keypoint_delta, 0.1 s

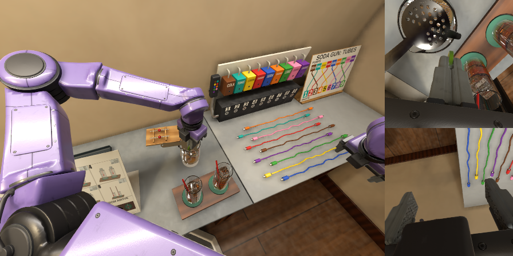R 503 422 207, 47 86 17, -35 0 94, 94. L -2 487 315, -1 100 1, 73 1 -68, 4. Base. Head 20 51. Camera 1537, 0 78 63, 100 0 0

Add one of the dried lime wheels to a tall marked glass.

R500500500 L518503427492500498506500498 B500500500 E500500
